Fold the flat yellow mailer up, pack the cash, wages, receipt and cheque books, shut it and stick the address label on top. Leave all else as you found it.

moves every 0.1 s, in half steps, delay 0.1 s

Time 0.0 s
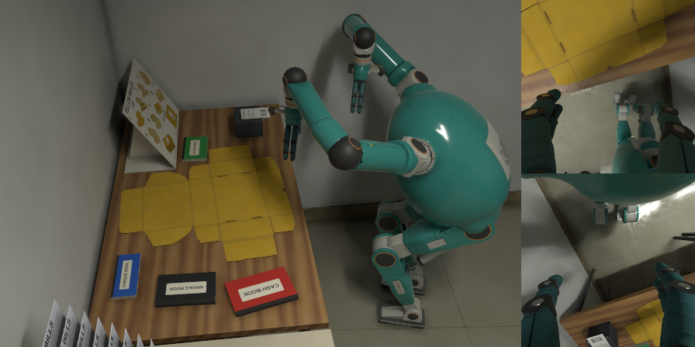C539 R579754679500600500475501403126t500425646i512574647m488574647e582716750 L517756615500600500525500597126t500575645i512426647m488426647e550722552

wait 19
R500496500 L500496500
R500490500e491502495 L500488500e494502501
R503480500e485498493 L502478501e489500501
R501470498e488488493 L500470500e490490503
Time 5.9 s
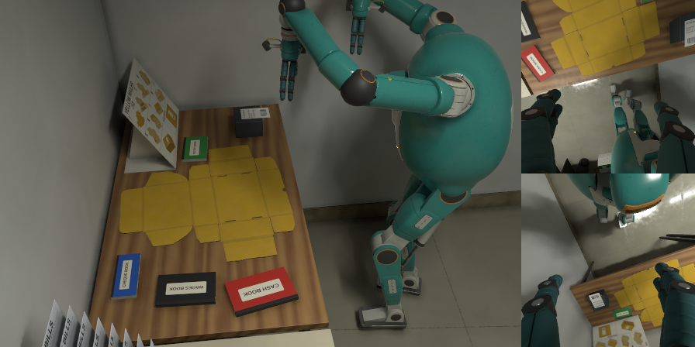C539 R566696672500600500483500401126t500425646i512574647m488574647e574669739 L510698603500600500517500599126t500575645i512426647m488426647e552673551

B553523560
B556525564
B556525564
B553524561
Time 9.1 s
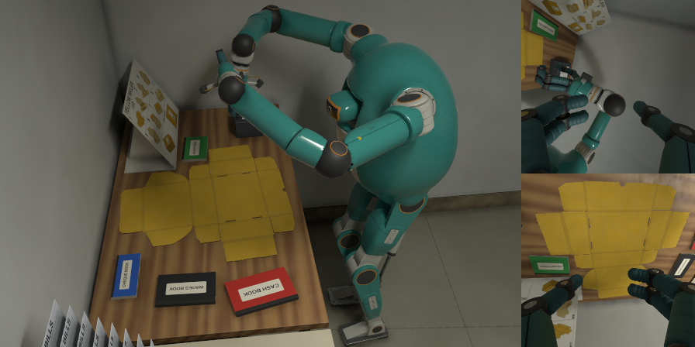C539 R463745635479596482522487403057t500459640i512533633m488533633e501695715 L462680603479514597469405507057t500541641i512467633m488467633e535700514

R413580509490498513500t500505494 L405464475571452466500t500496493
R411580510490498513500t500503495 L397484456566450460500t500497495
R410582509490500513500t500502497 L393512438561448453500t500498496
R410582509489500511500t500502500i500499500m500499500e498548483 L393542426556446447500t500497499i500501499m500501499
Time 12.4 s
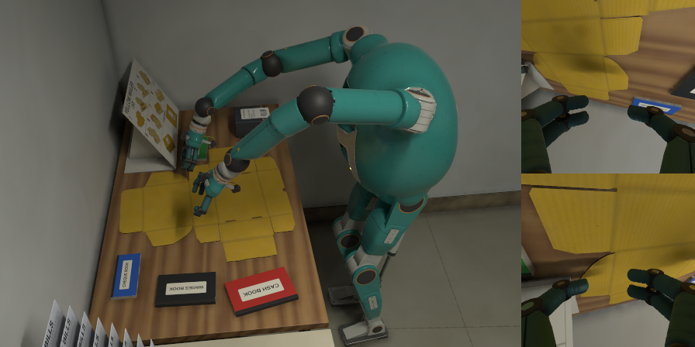C539 R421799640463587468527477407048t500467630i512532630m488532630e501728701 L442773561443580517502522403048t500533630i512468631m488468631e527675533

L529526505503500482500
L550540508504500472500
R499500502 L567554511505500464500
L550552508505500474500
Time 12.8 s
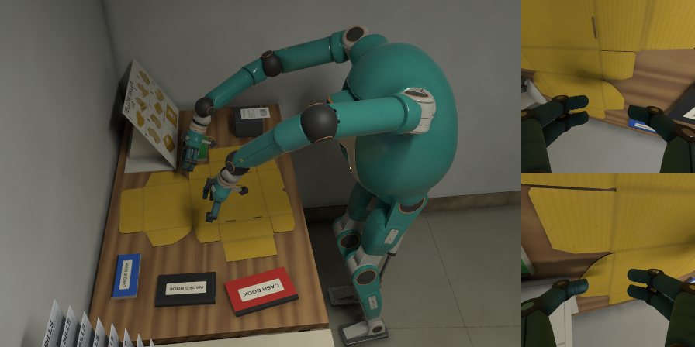C539 R420799640463587468527477407048t500467630i512532630m488532630e501728701 L450780562456588519506524403048t500533630i512468631m488468631e528681528

L516544502
L500550503e486528515
L500560500
L500552500
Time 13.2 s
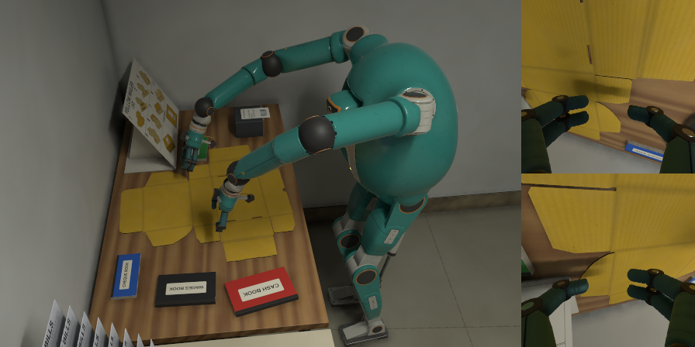C539 R420799640463587468527477407048t500467630i512532630m488532630e501728701 L454792563463591520508525403048t500533630i512468631m488468631e527689526

L500540500
L499520502
hold
hold
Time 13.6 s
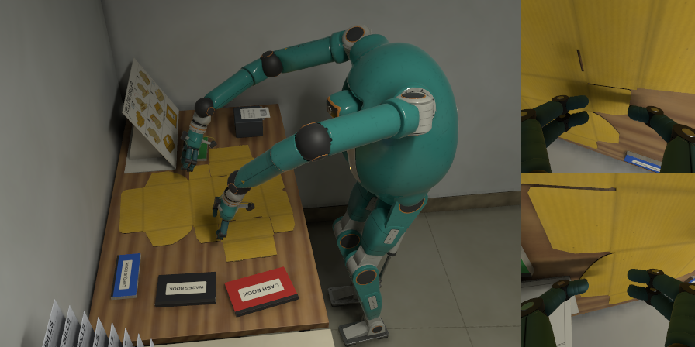C539 R420799640463587468527477407048t500467630i512532630m488532630e501728700 L454799563463591520508525403048t500533630i512468631m488468631e525695528

hold
hold
hold
L501500498
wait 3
R504510501 L500508490
R509526502499498502500 L503522477
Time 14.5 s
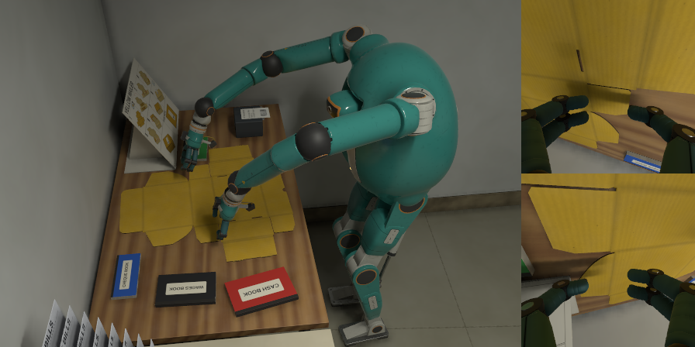C539 R420799640463587468527477407048t500467630i512532630m488532630e501729701 L454799562463591520508525403048t500533630i512468631m488468631e526695527

R510534500 L505528474
R506524499 L501524486
R503508502 L497514498
L502506501
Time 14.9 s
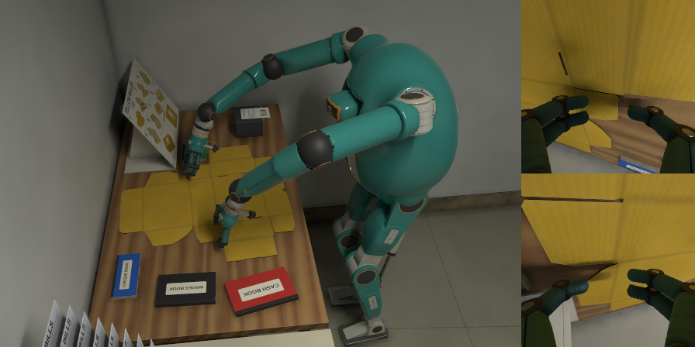C539 R422804640462586467528477407048t500467630i512532630m488532630e502732701 L455804558463591520508525403048t500533630i512468631m488468631e526700526

hold
hold
R501504498 L502502501
hold
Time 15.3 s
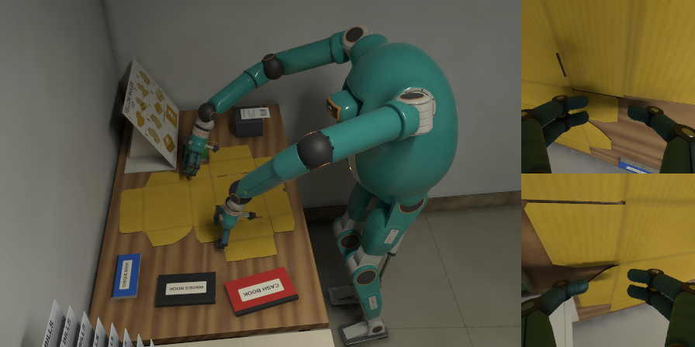C539 R422804640462586467528477407048t500467630i512532630m488532630e502732701 L455804558463591520508525403048t500533630i512468631m488468631e527700526

R507504500 L509502502
R520502503 L522502504
R525502504 L522502504
L513502503
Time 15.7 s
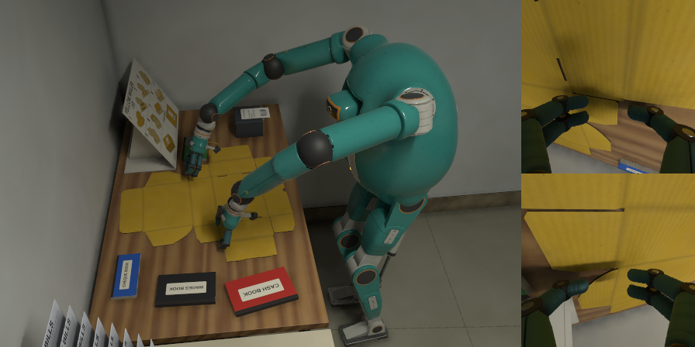C539 R425805640462586467528477407048t500467630i512532630m488532630e503732705 L458805559463591520508525403048t500533630i512468631m488468631e526697526

hold
hold
hold
B495500500
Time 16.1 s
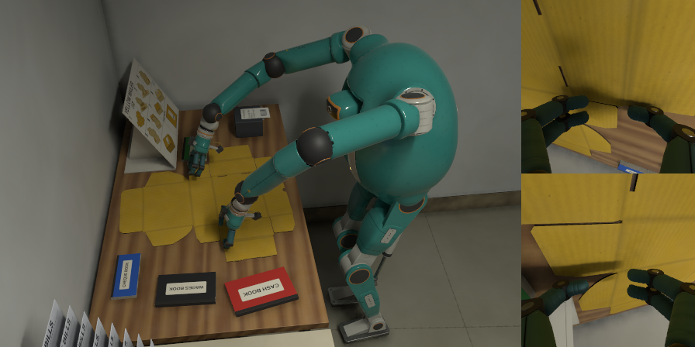C539 R426805641462586467528477407048t500467630i512532630m488532630e503732705 L459805559463591520508525403048t500533630i512468631m488468631e526697526

B483500500
B468500500
L507494500499498502500 B458500500
B458499500
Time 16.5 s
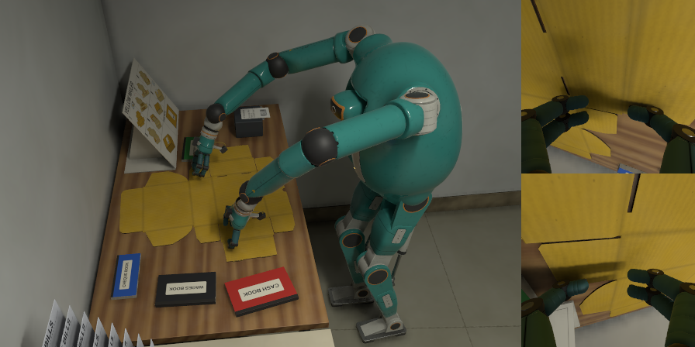C539 R432806642463587467528477407048t500467630i512532630m488532630e510732706 L465806560464591520508525403048t500533630i512468631m488468631e533697527

B469499500
B487500500
hold
hold
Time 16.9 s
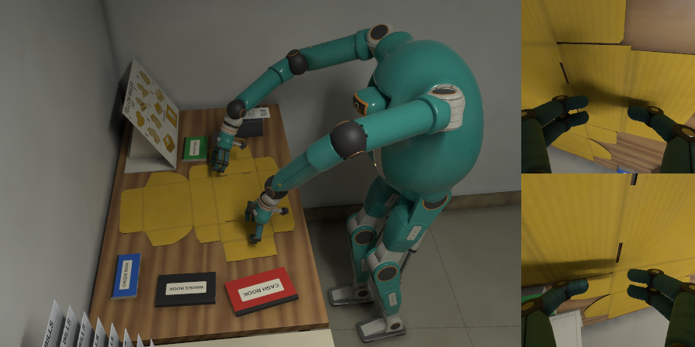C539 R447804645462586467528477407048t500467630i512532630m488532630e523732708 L480804563462591519508524403048t500533630i512468631m488468631e546696531

hold
hold
hold
hold
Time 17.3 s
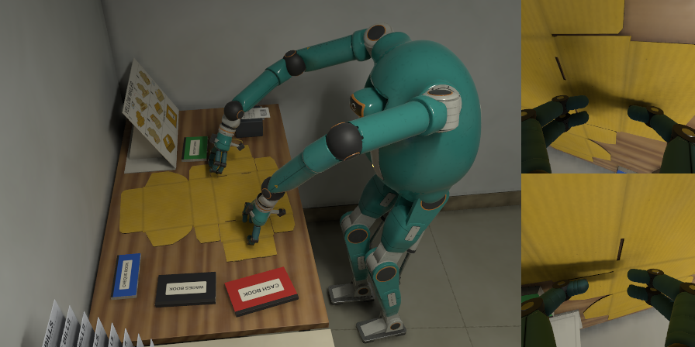C539 R445805644462586467528477407048t500467630i512532630m488532630e522732708 L478805563463591520508524403048t500533630i512468631m488468631e545696530

hold
hold
hold
R511496509510502493500t500498503i500505506m500505506 L498498516496500495500t500502503i500495506m500496506
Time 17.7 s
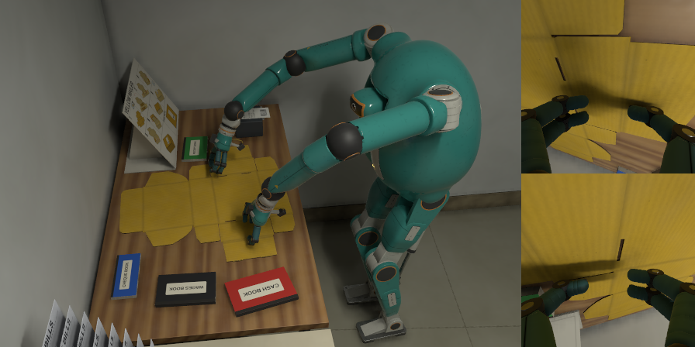C539 R445805644462587467528477407048t500467630i512532630m488532630e523732708 L478805563463591520508524403048t500533630i512468631m488468631e545696530

R519494517521506483500t500495510i500509515m500509515 L490494535491498485500t500506510i500491515m500491515
R525490524527508478500t500488515i500509513m500509513 L483488565487498475500t500519515i500484514m500484514
R528492526528508476500i500505508m500505508 L480486585483498467500t500522512i500480509m500480509
R525492524526508479500i500505504m500505504 L479488593481498465500t500517506i500484503m500484503e459532612
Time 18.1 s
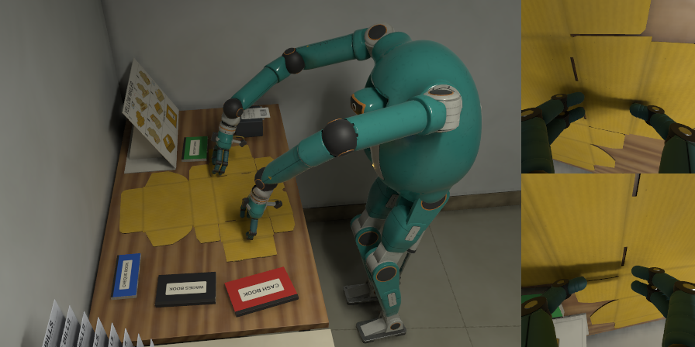C539 R449804648470593479523486404063t500461639i512541643m488541643e521728706 L477804570472595514512518402066t500541639i512458643m488458643e542697537

R521494519522508481500 L480488588481496465500m500490501e468542624
R516496512515506487500 L484492583485498473500t500504499e480550618
R506498505508502493500t500499499 L487502573491498483500t500502499e493552601
Rt500499500 L488504561t500501500e501544581
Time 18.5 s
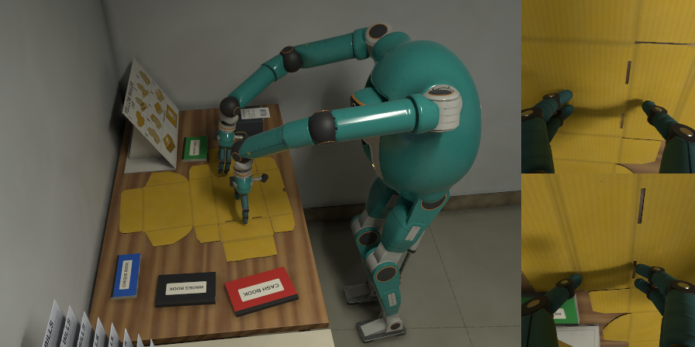C539 R454803653483598496516499401075t500454645i512546647m488546647e519724701 L473802591498600501516502401099t500558645i512442646m488442646e535709567

L493508548e503534558
L492504530500500500500e505520536
L497506513e502512517
Le499502502
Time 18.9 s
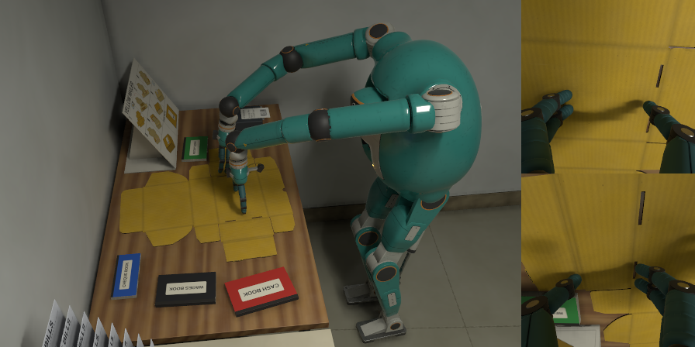C539 R454803652483599497517500401076t500453645i512546647m488546647e518725701 L472803600501600500517500401100t500559645i512442646m488442646e535715576

R497494500
hold
hold
hold
